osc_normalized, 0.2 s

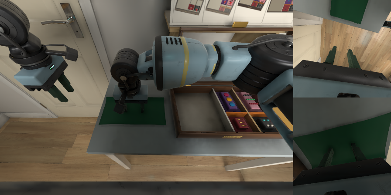R 461 52 14, 0 0 -100, 1 100 0, 58. L 458 271 115, 0 1 -100, -100 1 0, 36. Base. Head 0 52. Camera 222 0 391, 62 0 -78, 0 -100 0

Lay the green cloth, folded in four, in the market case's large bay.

[0.005, 0.000, 0.005, -0.007, -0.004, 0.000, -0.05, 0.000, 0.000, 0.000, 0.000, 0.000, 0.000, 0.35, 0.000, 0.000, 0.000, 0.000, 0.000]
